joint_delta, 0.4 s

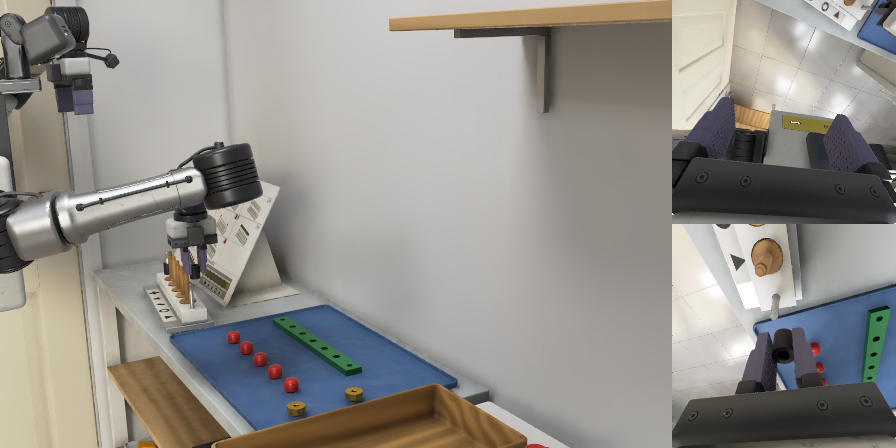R joints 105 32 -106 116 98 -78 7, 445 -96 138, 0 -1 -100, 96 -26 0, 20. L joints 132 38 -78 112 138 -109 86, 309 141 469, 0 0 -100, 0 -100 0, 94. Torso joints 291. Base. Camera -292 -1592 596, 58 78 -22, 80 -60 -3

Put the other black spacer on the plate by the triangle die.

R494475499493497510522480
